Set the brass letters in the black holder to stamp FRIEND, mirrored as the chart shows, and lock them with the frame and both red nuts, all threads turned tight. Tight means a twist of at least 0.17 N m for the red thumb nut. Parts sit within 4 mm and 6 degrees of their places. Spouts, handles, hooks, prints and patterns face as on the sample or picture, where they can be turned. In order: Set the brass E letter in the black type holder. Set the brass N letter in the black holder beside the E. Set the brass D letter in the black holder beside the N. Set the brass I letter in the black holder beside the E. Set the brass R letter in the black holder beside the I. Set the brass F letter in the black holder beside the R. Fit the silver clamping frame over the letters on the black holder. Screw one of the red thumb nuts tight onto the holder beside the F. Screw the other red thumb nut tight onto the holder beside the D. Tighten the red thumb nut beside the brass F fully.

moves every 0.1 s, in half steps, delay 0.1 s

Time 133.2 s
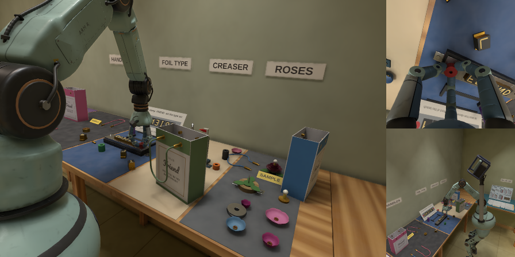C518 R450585459500600500427500568019t500483646i516507645m485510646e443456404

R501498502500604500500
R501498502501606497500i475489484m523484484
R501498502501606497500
R502498499500604500500
R502498499500604500500
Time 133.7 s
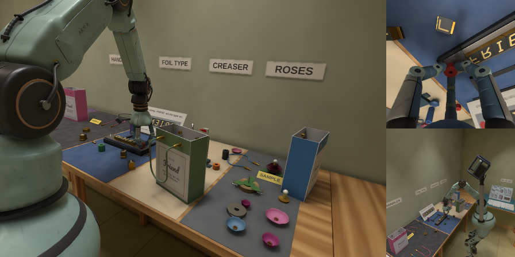C518 R450585459500600500526500596019t500483646i516507645m485510646e443456404

R502498499500606500500i474490485m523484484
R502498499502606499500
R502498499502606499500
R502498499500604500500
R502498499500604500500
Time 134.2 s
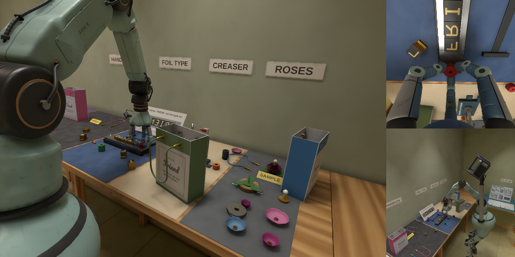C518 R450585460500600500592500539019t500483646i516508646m485510646e443456404

R502498499500604500500
R501498497500606500500
R501500497499606498500
R501500497499606498500
R499498498500606500500
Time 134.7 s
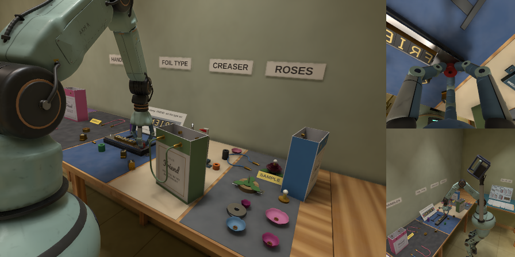C518 R450585460500600500583500445019t500483646i515508645m484509646e443456404

R499498498500606500500
R499498498500598500500
R499498498500562500500
hold
hold
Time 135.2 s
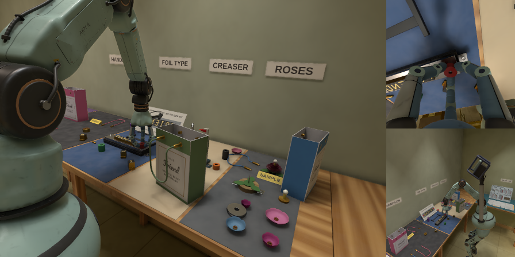C518 R450585460500600500512500401019t500483646i515508646m484510646e443456404

Ri475491484
Rt500515493i480492489m519488489
Rt500505498i493497497m507496497
R499498498500498500500t500499500i501500500m499500500
R499500498500494500500t500497500i503501500m498501500
R500500500500488500500t500496500i503502500m497502500
R498500501500466500500
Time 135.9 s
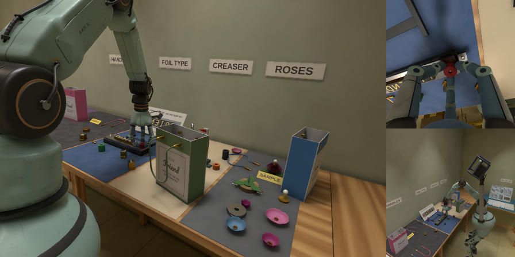C518 R450585459500600500515500401024t500479646i518509646m482510646e443456404

R500500500500442500500
R500500500500420500500t500499500i502502500m498501500
R500498500500404500500t500499500
R500498500500396500500t500499500
R500500500500394500500t500499500
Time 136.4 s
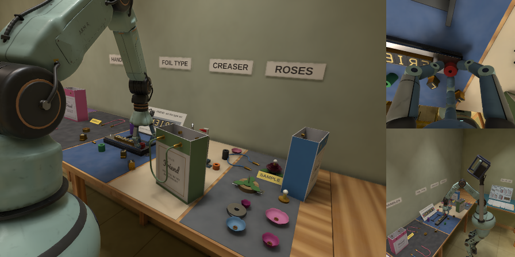C518 R450585459500600500580500440031t500477646i521511646m479512646e443456404

R500500500500396500500t500499500
R500500500498396501500
R500500500498394501500
R500500500500396500500
R500500500501396502500
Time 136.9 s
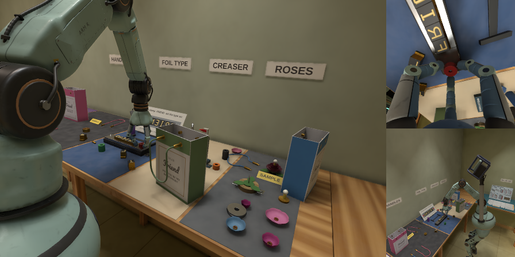C518 R450585459500600500597500525032t500476646i521512646m479512646e443456404

R500500500500396500500
R501500502500396500500
R500500500498396501500
R502500499498396501500
R500500500500396500500
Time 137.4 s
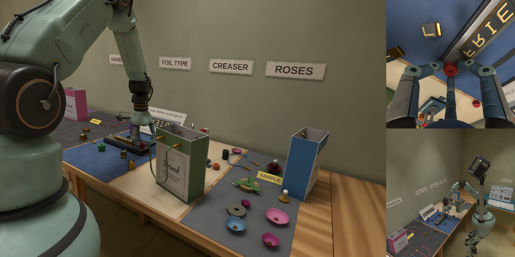C518 R450585459500600500532500595032t500476646i521512646m479512646e443456404

R500500500500396500500
R500500500500396500500
R500500500500396500500
R500500500498396501500
R500500500498396501500
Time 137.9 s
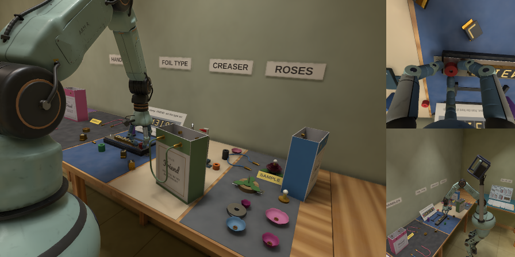C518 R450585459500600500439500579032t500476646i521512646m479512646e443456404

R500500500500396500500
R500500500500394500500
R500500500500396500500
R500500500500396500500
R500500500500394500500
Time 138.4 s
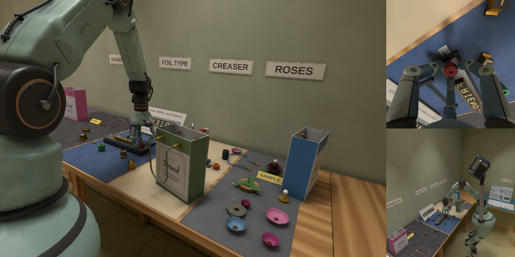C518 R450585459500600500401500483032t500476646i521512646m479512646e443456404

R500500500498396501500
R500500500498396501500
R500500500500394500500
R500500500501402502500
R500500500500440500500
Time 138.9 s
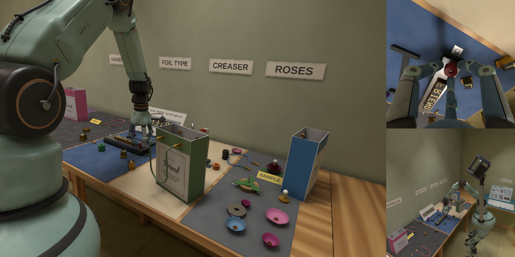C518 R450585459500600500451500413032t500476646i521512646m479512646e443456404

R500500500500478500500
hold
hold
R500500500500504500500t500504500i497498500m504497500
R500500500500512500500
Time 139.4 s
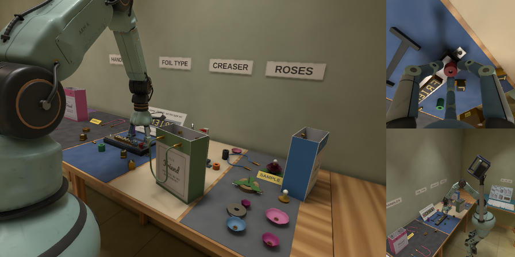C518 R450585459500600500467500406032t500476646i521512646m479512646e443456404

R500500500500532500500t500504500i497498500m504497500
R500500500500556500500t500504500i496498500m504497500
R500500500500580500500t500505500m500500499
R500500500500596500500t500501500i500501500m501499499
R500500500500602500500t500507496i490496495m511493494
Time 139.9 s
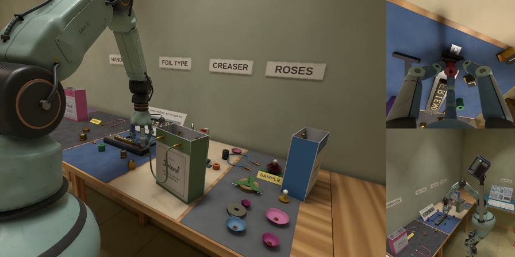C518 R450585459500600500426500433023t500481647i517509647m483510647e443456404

R500502500499604498500t500515492i480490488m521487488
R500500500499606498500t500520489i474486483m527484483
R500500500500606500500i475487484
R500500500502606499500
R500498500500606500500i474489484m525485483
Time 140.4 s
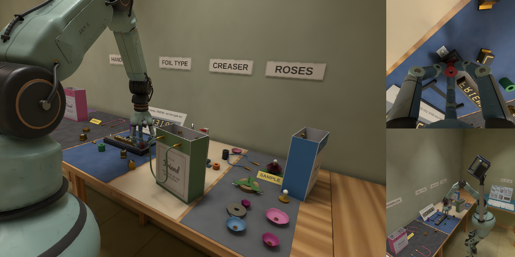C518 R450585459500600500406500535019t500483646i517507645m485510646e443456404

R500498500500606500500
R500500500500606500500
R501498502500604500500
R501498502500604500500
R501500502500606500500i474490484m524484483
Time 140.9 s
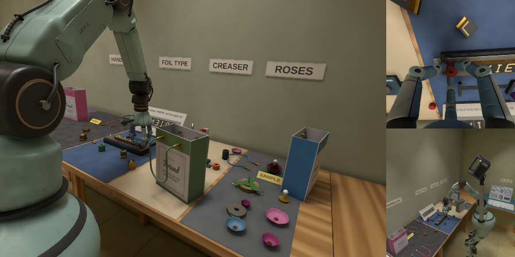C518 R450585459500600500469500595019t500483646i517507645m485509646e443456404

R501500502500606500500
R501498502500604500500
R501498502499604498500
R503500501499604498500i474491484
R503500501502606499500
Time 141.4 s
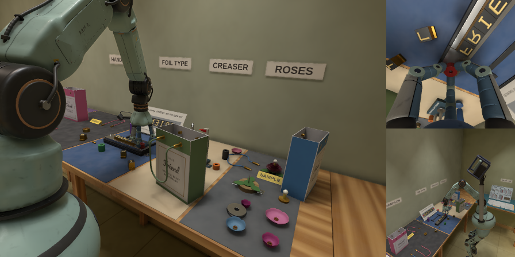C518 R450585459500600499562500578019t500483646i516507645m485509646e443456404

R502498499502606499500
R502498499500606500500
R502500499500604500500
R502498499500604500500
R502498499500604500500
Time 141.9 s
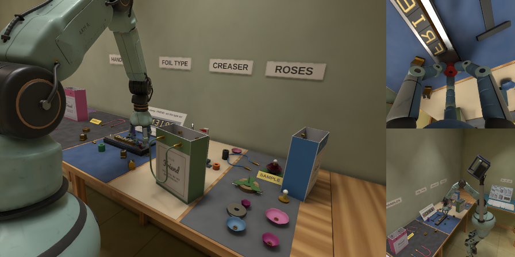C518 R450585460500600500600500490019t500483646i516508645m485509646e443456404

R502500499500606500500
R502498499501606497500
R502498499499604498500
R500500500500606500500i474492485
R500498500500598500500
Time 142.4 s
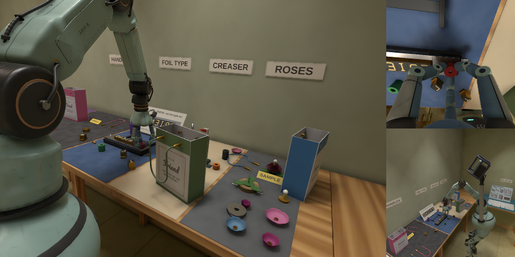C518 R450585460500600500537500407019t500483646i515508645m484509646e443456404

R499498498500560500500
R499500498499522498500
hold
hold
R499498498500498500500t500514493i480492490m520489489
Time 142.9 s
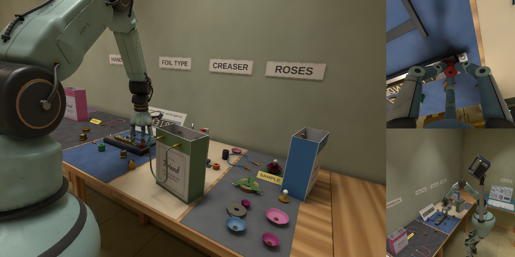C518 R450585460500600500510500401019t500483646i515508645m484509646e443456404

R499498498500496500500t500505498i493497497m507496497
R500498500500494500500t500499500i501500500m499500500
R500498500500488500500t500497500i502502500m498501500
R500500500500466500500t500496500i503502500m497502500
R500500500500442500500
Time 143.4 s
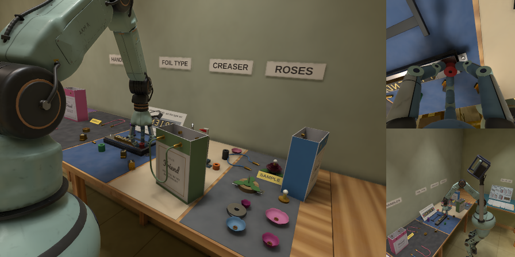C518 R450585460500600500518500402025t500480646i517510646m481509647e443456404

R500500500500420500500
R500500500501406502500t500499500i502501500m499502500
R500500500501400502500t500498500m499502500
R500500500500400500500i502501501
R500498500500398500500
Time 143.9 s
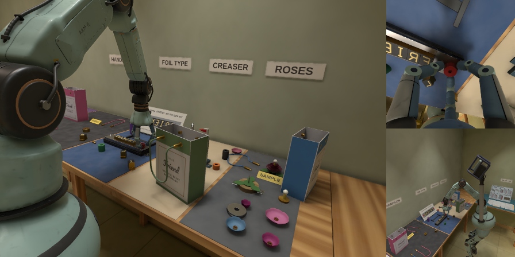C518 R450585460500600500585500447031t500476646i520511646m479512647e443456404

R500500500500398500500
R500500500500400500500i501501500
R500500500498400501500
R500500500498398501500
R500500500500398500500
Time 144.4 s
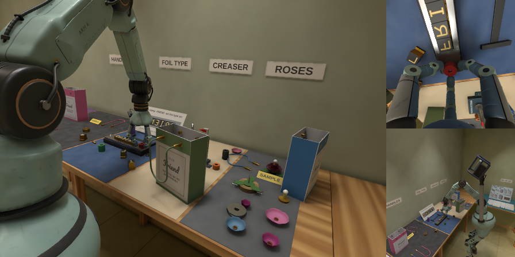C518 R450585460500600500588500547033t500476646i522513647m479512647e443456404

R500500500500400500500
R500500500500398500500
R500500500498400501500
R500500500498398501500
R500500500500398500500
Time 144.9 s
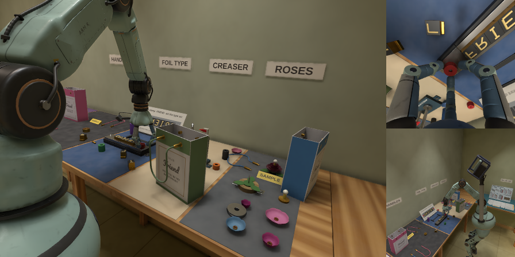C518 R450585460500600500522500598033t500476646i522513647m479512647e443456404

R500500500501406502500
R500500500500442500500
R500500500500480500500
hold
hold
